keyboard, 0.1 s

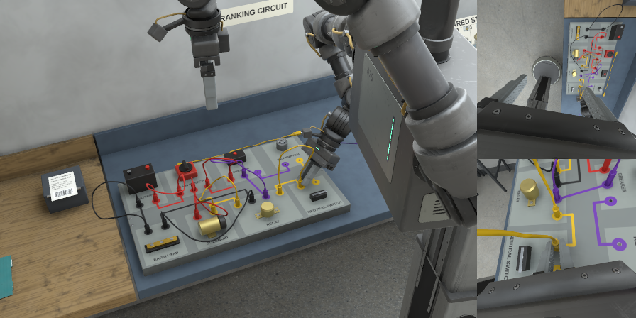R 138 1081 1224, -55 76 -34, -51 1 86, 12. L -87 546 904, 0 100 0, -12 0 99, 110. Base. Camera 1135, -3 63 78, 100 5 0

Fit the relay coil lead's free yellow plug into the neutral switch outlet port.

R> x12
